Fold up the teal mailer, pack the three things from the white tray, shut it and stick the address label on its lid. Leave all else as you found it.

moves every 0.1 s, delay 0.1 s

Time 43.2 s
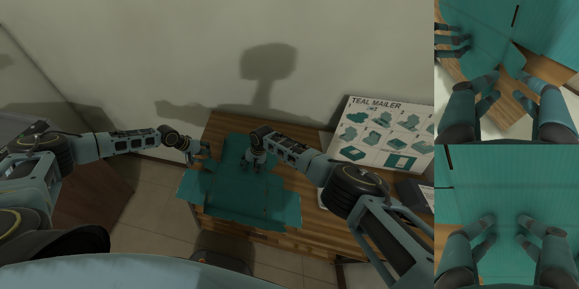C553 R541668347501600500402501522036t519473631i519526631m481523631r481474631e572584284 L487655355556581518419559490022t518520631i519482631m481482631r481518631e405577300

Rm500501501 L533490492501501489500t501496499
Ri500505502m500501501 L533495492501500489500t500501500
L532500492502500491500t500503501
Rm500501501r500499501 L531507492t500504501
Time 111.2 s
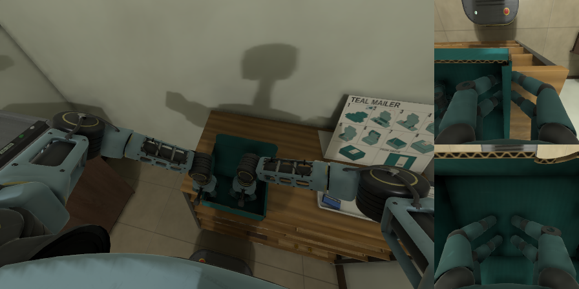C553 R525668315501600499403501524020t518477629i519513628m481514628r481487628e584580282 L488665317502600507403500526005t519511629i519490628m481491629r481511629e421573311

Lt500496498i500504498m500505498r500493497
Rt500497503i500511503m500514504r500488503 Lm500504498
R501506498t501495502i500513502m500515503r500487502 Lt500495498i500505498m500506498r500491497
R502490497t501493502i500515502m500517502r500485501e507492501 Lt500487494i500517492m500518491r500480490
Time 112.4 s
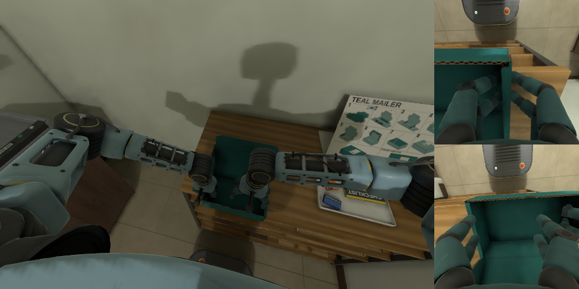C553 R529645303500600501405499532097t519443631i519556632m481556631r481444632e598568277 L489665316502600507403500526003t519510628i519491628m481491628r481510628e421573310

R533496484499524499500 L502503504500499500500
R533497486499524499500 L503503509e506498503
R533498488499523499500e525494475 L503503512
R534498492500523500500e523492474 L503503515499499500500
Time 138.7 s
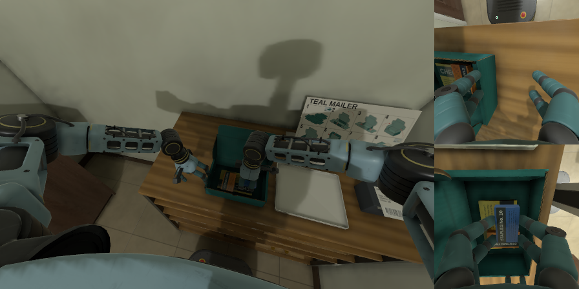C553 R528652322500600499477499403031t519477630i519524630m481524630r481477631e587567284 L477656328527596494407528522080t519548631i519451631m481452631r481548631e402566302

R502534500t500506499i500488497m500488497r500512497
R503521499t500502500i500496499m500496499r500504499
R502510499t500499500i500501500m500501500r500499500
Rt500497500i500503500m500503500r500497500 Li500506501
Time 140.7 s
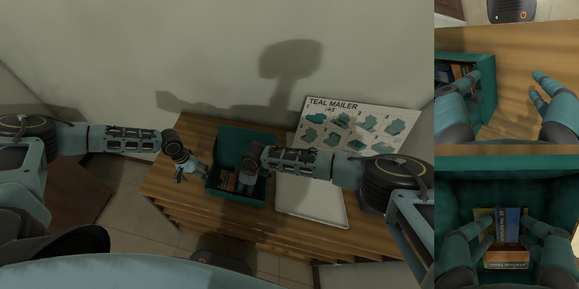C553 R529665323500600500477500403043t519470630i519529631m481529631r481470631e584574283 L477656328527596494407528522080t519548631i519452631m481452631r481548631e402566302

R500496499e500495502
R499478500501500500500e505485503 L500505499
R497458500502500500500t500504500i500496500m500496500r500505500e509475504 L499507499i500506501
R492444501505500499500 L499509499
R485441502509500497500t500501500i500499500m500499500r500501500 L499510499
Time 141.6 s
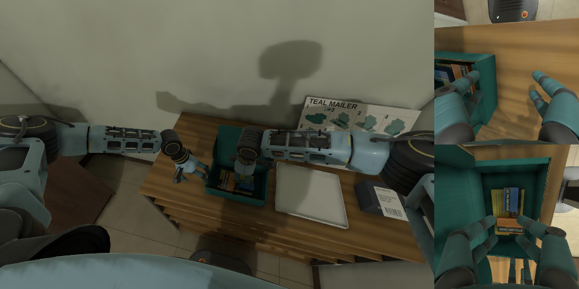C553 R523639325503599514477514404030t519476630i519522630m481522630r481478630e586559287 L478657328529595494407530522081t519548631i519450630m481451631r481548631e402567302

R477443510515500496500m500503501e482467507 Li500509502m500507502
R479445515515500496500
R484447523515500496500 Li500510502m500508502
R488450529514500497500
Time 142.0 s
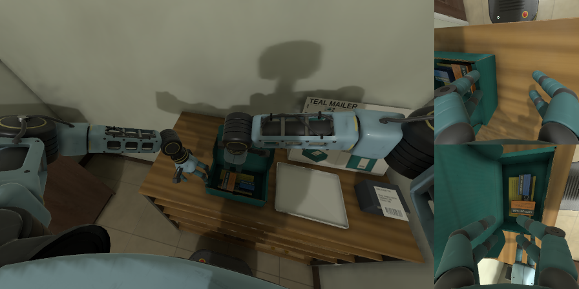C553 R514618329508595532478533408032t519476631i519524631m481524631r481476631e581548289 L478657328529595494407530522082t519548631i519450631m481450631r481548631e402567302

R493457534513500497500 Li500511502
R498466535511500498500 Lm500509501
R503479536
R506491535t500505500i500496500m500495500r500505500 Li500511502
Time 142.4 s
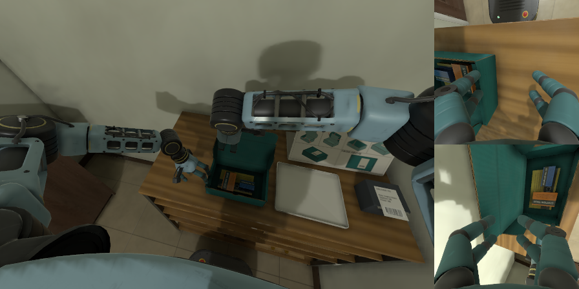C553 R511603340511588546479547414033t519475631i519525631m481525631r481475631e576541290 L478656328530595494407530522081t519548631i519451631m481451631r481548631e402567302

R506502525
R504510513501500500500t500505500i500496500r500505500 Li500511502
R502514503t500505500i500496500m500495500r500505500 Lm500509501
R501515500t500505500i500496500m500496500r500505500
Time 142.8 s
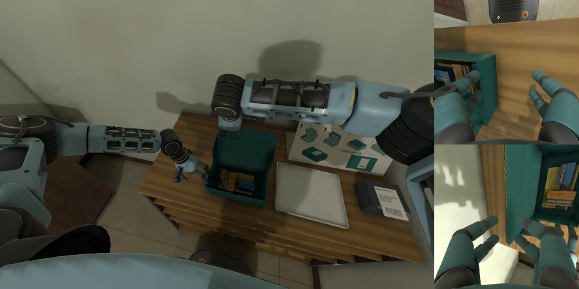C553 R512602349511587548480549415025t519480631i519522631m481521631r481479631e574542290 L478656328530595493407530522081t519548631i519451631m481451631r481548631e402567302

Rt500505500i500496500m500496500r500505500
R501505500t500505500i500496500m500496500r500505500 Li500512501
Rt500505500i500496500m500496500r500505500
Rt500505500i500496500m500496500r500505500
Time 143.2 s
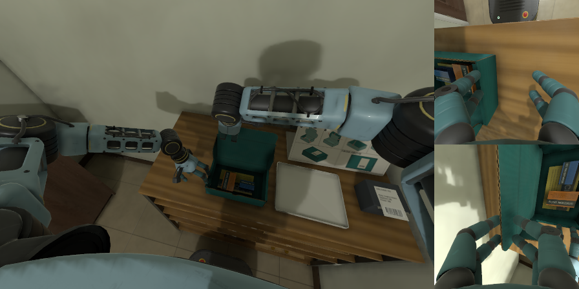C553 R512605349512587549480550416015t519486631i519517631m481516631r481485631e574544290 L478656328530595493407530522081t519548631i519451631m481451631r481548631e402567302

Rt500505500i500496500m500496500r500505500
R501501498501500500500t500505500i500496500m500496500r500505500
R499502491507500498500t500505500i500496500m500496500r500505500
R496503482514500496500t500500499i500501500m500501500r500505500e500492499
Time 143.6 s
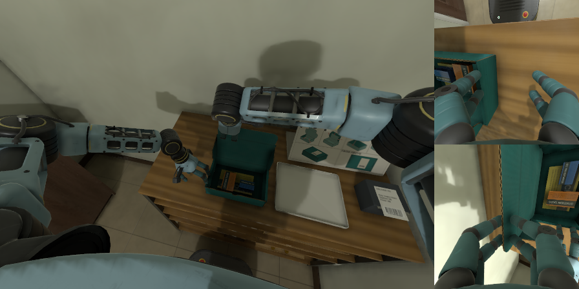C553 R512606349511587549480550416005t519492631i519513631m481512631r481491631e574544290 L478656328530595493407530522080t519548631i519452631m481452631r481548631e402567302

R495505476519500495500t500506497i500493497m500492496r500508496e495491500 Li500512502
R494506474520500495500t500516491i500478488m500477487r500522486
R495507477520500495500t500524485i500465477m500465476r500533475
R496508481520500495500t500525483i500465475m500464474r500535472
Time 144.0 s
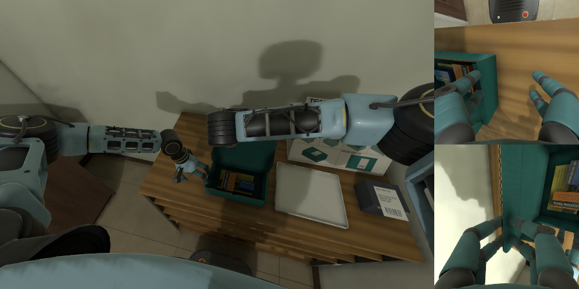C553 R511607342515575564483566427000t519494630i519510630m481510630r481494631e573542290 L478657328530595493407530522080t519548631i519452631m481452631r481548631e402567302

R496509484521500495500t500524484i500467476m500465475 Lm500509502
R497511485521500495500i500468477m500466476
R497515487521500495500
R498519490520500495500 Lm500509501
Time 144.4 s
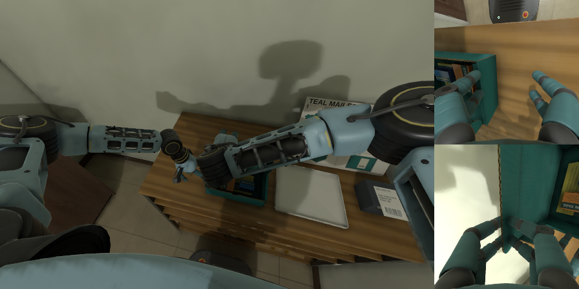C553 R509609337519556580487583445000t519494630i519508629m481508629r481494630e567543292 L478657329530595493407530522080t519548631i519452631m481452631r481548631e402567302

R499525494520500495500 L499510499
R501530499519501495500t500525484i500470479m500468477r500535472e473534501 Le506502504
R502533505517501496500e479542499
R502531508514500496500t500518490i500475485m500474484r500527482e489541498 Li500512501
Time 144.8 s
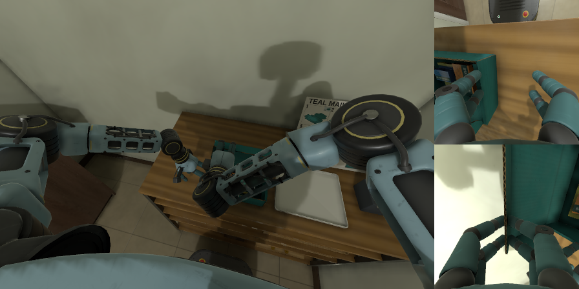C552 R509614334521534592492594467000t519495629i519507629m481507629r481495629e557550293 L478657329530595494407530522080t519548631i519452631m481452632r481548631e403567303

R502522507509500498500t500505498i500490495m500489495r500509496e493531497
R502513504t500497501i500499498m500499498r500497501
R501506502t500495501i500501498m500501498r500495501
Rt500494501i500502498m500502498r500493501
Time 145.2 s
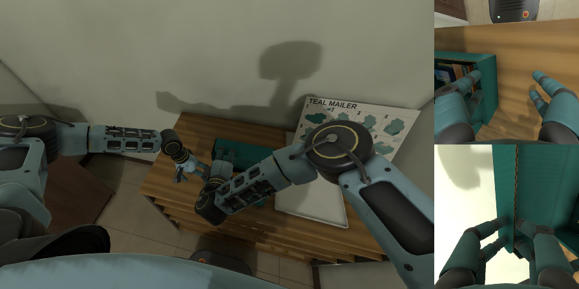C553 R509621335522520595495598481000t519495629i519511631m481511631r481496629e554561292 L478657329530595494407530522080t519548631i519452631m481452631r481548631e402567303

Rt500481501i500517500m500517500r500480501
Rt500477500i500519501m500518501r500477500
Rt500478499i500513501m500514501r500478499
Rt500486499i500506501r500485499 Lm500508500
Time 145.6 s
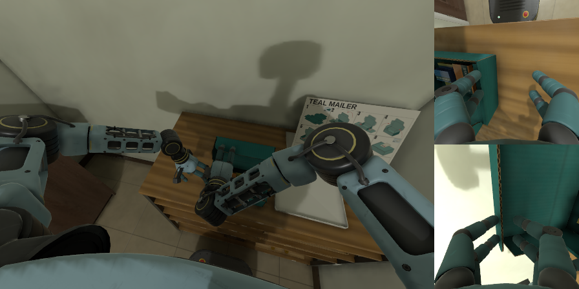C553 R509622335522520595495598480030t519476631i519522630m481522630r481476631e554562292 L478657329530595494407530522080t519548631i519452631m481452631r481548631e402567303

Rt500495500i500500501m500499500r500496500
Rt500511500i500489498m500487498r500516499
Rt500524496i500474491m500473491r500534492
Rt500533491i500463482m500463482r500546482
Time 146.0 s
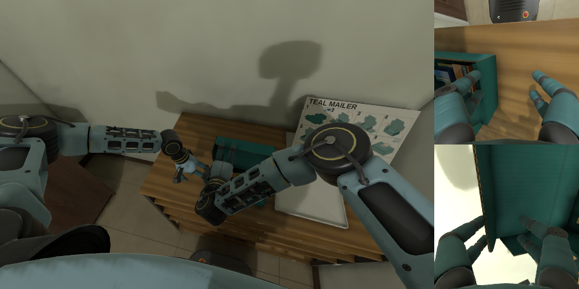C553 R509622335522521595495598480044t519465630i519525631m481524630r481465630e554562292 L478657328530595493407530522080t519548631i519452631m481452631r481548631e403567303

Rt500523493i500473486m500473486r500535485
R501500499t500511498i500488496m500488496r500519493 Lm500509501
R499497490497500500500t500502501i500499502m500497501r500509498e504503500
R496493480494500500500t500499502i500503503m500502502r500505500
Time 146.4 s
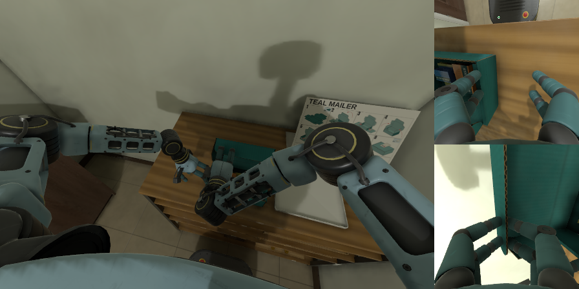C553 R509622335522520595494598480000t519487626i519503623m481503624r481488626e554561292 L478657329530595493407530522080t519548631i519452631m481452631r481548631e403567303

R495489474492500501500t500497502i500506503m500504502r500501501
R495486474492500502500t500496502i500507503m500506502r500499501 Lm500509502
R496482482492500502500t500499502i500505503m500504503r500500501
R499478493491500502500t500487502i500520504m500521504r500483503
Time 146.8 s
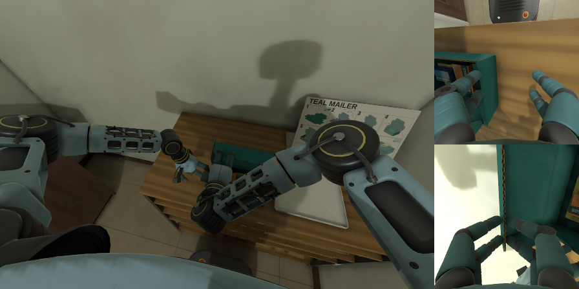C553 R507619328522528594493596473008t519484629i519508627m481507627r481487629e556560292 L478657328530595493407530522080t519548631i519452631m481452631r481548631e403567302

R503474508489500502500
R506471518488500503500t500490501r500487502
R507470524488500503500r500495500 Li500513502
R507468525489500503500
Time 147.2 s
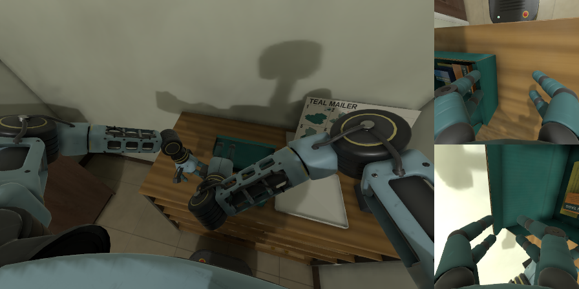C553 R507611328521540589491592461037t519473631i519526631m481525631r481473631e562554292 L478657329530595494407530522080t519548631i519451631m481451631r481548631e403567302

R506467523492500502500
R505467519 Li500514501
R504476513
hold
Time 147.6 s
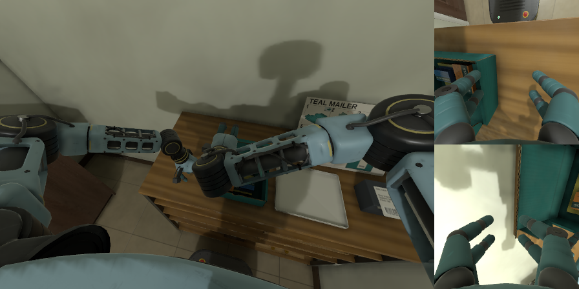C553 R509600336520550584489587452040t519472631i519528631m481528631r481472631e570547291 L478657328530595493407530522080t519548631i519451631m481452631r481548631e402567302

hold
hold
Lm500509501
hold
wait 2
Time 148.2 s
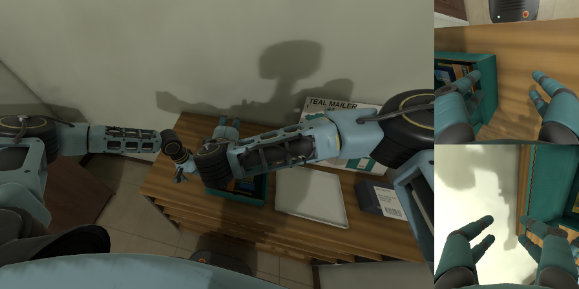C553 R509597337520549585489587452040t519472631i519528631m481528631r481472631e571545291 L478657328530595494407530522080t519548631i519452631m481452631r481548631e402567302

R501501501
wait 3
R504502511
R506504520499500501500
R507509523497500501500
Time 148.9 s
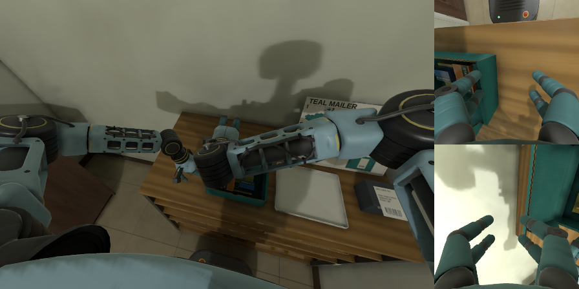C553 R510597338520549585489587452040t519472631i519528631m481528631r481472631e571545291 L478657328530595494407530522080t519548631i519452631m481452631r481548631e402567302

R505514517494500502500
R502519504491500502500
R499521492489500503500 Lm500509500
R497522486486500504500
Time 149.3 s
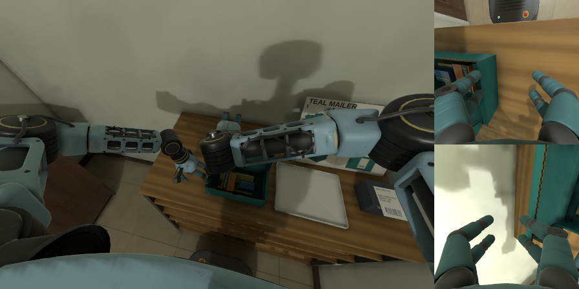C553 R511601344519555582487584447040t519472631i519528631m481528631r481471631e573547291 L478657328530595494407530522080t519548631i519452631m481452631r481548631e402567302

R497522485484500504500
R498521487481500505500 Lm500508501
R498520489479500505500
R498518492476500506500
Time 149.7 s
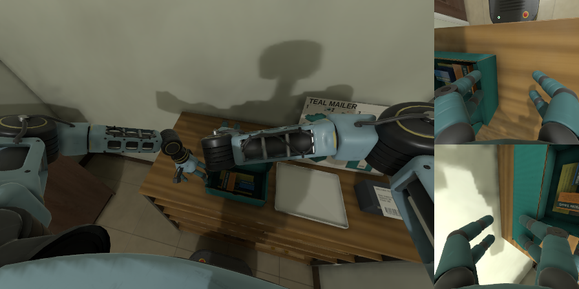C553 R510609339517569570484572433039t519472631i519527631m481527631r481471631e574551291 L478657328530595493407530522079t519548631i519452631m481453631r481548631e402567302

R499517494475500506500m500502501 Li500513502
R500515496476499507500i500503501m500503501
R500513498477500506500i500504501
R501512500478500506500m500504501
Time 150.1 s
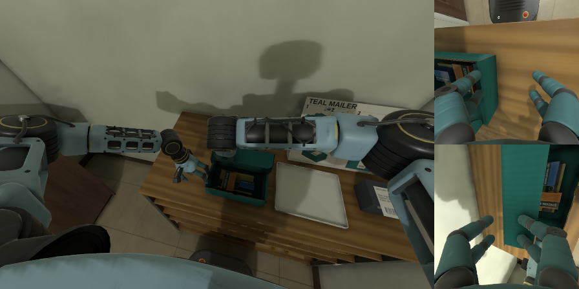C553 R509615336511587548480549415038t519472631i519526631m481526631r481471631e576554291 L478657329530595493407530522080t519548631i519452631m481452631r481548631e402567303

R501511501478500506500i500505501
R501512501478500506500
R501512500479500505500m500503501
R500514499482500504500i500503500 Lm500508502
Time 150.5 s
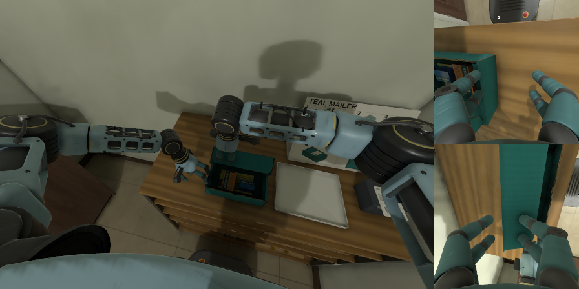C553 R509619335505597523477523405040t519472631i519528631m481529631r481471631e575557290 L478657329530595493407530522080t519548631i519452631m481452631r481548631e402567303

R499516496486500503500
R498520491496500501500e499508499
R498524487505500499500m500499500e505506498
R497527484511500498500i500499500m500498500
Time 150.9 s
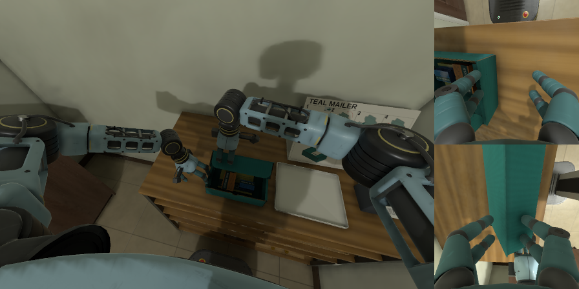C553 R509623334501600505477505403043t519472631i519531631m481531632r481471631e572561291 L478657329530595493407530522080t519548631i519452631m481452631r481548631e402567302

R497529485512500497500i500498500m500497500 Lm500508501
R498531488511500497500i500497500m500496500
R499532490511500497500i500496500m500495499
R499532491513500497500i500495500m500494499 Li500514501
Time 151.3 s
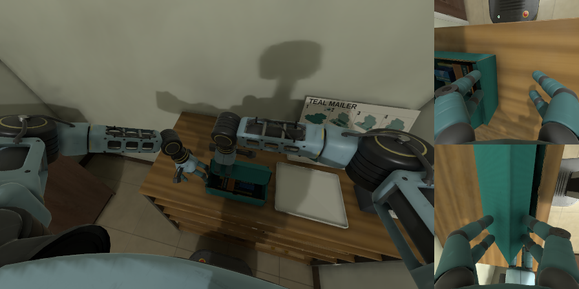C553 R507632329504599516477517404044t519472631i519532631m481532632r481471631e574564290 L478657329530595494407530522080t519548631i519452631m481452631r481548631e402567303

R498532489516500496500m500494499r500501500
R498530487518500495500i500496500
R497527484517500496500i500496500
R496520481509500498500t500502500m500495500
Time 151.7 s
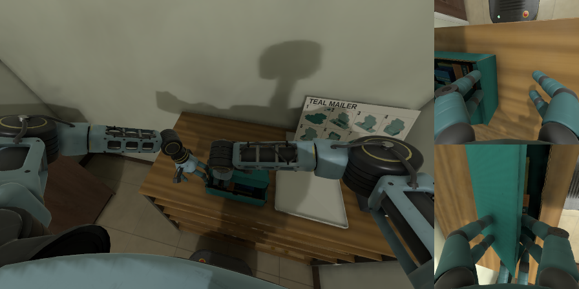C553 R507642325508594532478533408043t519471631i519530631m481529631r481471631e573568289 L478657329530595494407530522080t519548631i519452631m481452631r481548631e402567303

R495514478501500500500t500503499i500495499m500494499
R495508475r500504500
R495505475t500505499r500505499 Lm500508500
R497510480504500499500r500505499
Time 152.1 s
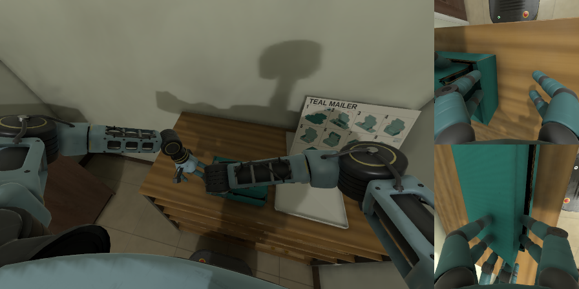C553 R505648318509592539479540411042t519470631i519528631m481528631r481469631e571571289 L478657328530595493407531522080t519548631i519452631m481452631r481548631e402567302

R499516486509500498500i500501500m500501500r500505499
R500520491511500497500t500503500m500503501e487509499
R501520494511500497500i500503501
R501520496509500498500
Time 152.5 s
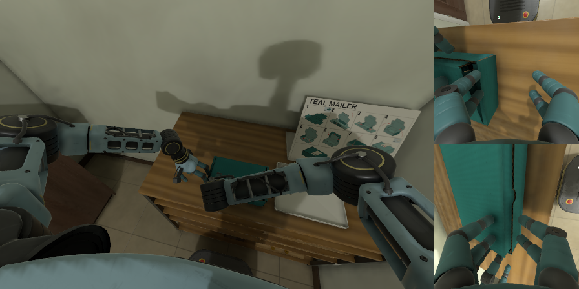C553 R504652312511588546479547414037t519473631i519526631m481525631r481473631e569574288 L478657328530595493407530522080t519548631i519452631m481452631r481548631e402567302

R502519498508500498500i500501500m500502500
R502513499t500501500m500501500r500501500 Lm500507501
R501507499t499500500
hold
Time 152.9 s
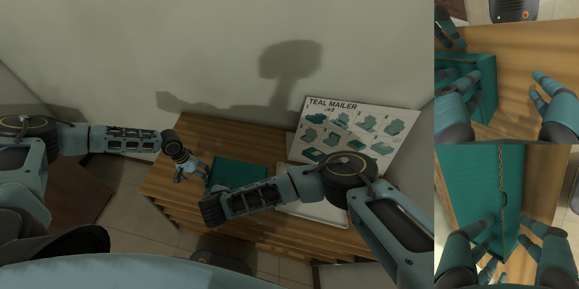C553 R505658312513583554481556419039t519473631i519528631m481528631r481473631e565577287 L478657329530595493407530522080t519548631i519452631m481452631r481548631e403567303

Rt500501500r500501500
Lm500507502
R501499501t500497500i500505500m500505500r500497501 L499507499501501505500t499493500i500507501m500505501r500494500
R502481501t500497500 L501495500502504505500t499487500i500502500m500502500r500488500
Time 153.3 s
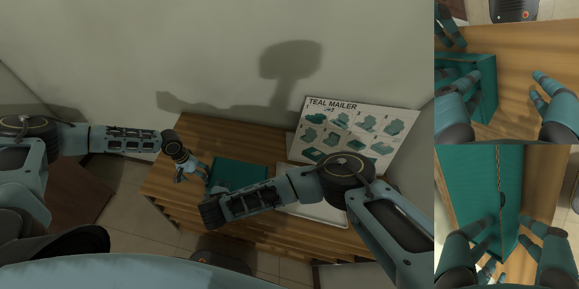C553 R505658311513582555481557420040t518471631i519528631m481528631r481471631e565578288 L478657329530595493407530522080t519548631i519452631m481452631r481548631e403567303

R506462501500500500500t500501500i500495500m500495500r500500501 L504482500502507506500t500487500i500501500m500501500
R520458497503500500500t501500500i500491500m500492500r500501500 L508478501503511505500t500488500i500501500r500488500
R536468491506500499500t500506499i500492499m500491498r500510498 L511479501503513504500t500488500r500488500
R552483486509500498500t500518495i500477492m500477492r500528491 L513486501503516503500t500488500r500488500
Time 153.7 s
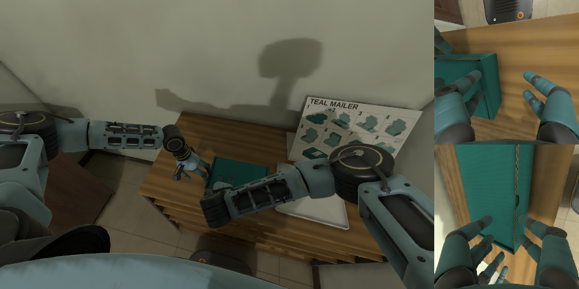C553 R508647310513582556481557420038t519470631i519525631m481525631r481470632e569572287 L479652328525597493408526531064t519532631i519452631m481453631r481535631e403565302

R561492485511500497500t500505500i500496500m500496500r500506500 L515490502503517503500t500489500r500488500
R566497485511500497500t500503501r500501501 L515492503503519502500t500495500r500493500
R567499485511501497500t500501501i500498501m500498501r500502501 L515492504504519502500t500496500r500494500
R567499484511501497500t500514495i500481492m500481492r500520492e550497474 L515492504504520502500t500498499i500506500m500506500r500495498
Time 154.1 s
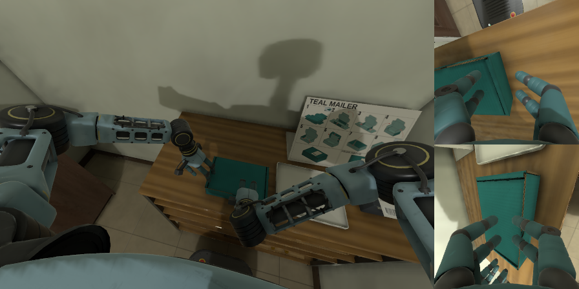C553 R528644306514574566483567428022t519479630i519517630m481517630r481482630e583567285 L483648329520597491416522550053t518521631i519452631m481453631r481523631e407564306

R566499483511501497500t500502499i500497499m500497499r500503499e557505462 L515492504504520502500t500489496i500521499m500521499r500483494
R566499483512500496500t500496502i500509503m500508503r500492503e562510449 L516492503503520502500t500499500i500510500m500510500r500498500
R567499484512500496500i500514505e563509436 L516492502503519502500i500512500m500512500
R567500484512500496500m500509503r500491503e559505426 L516492503503519502500i500512500m500512500
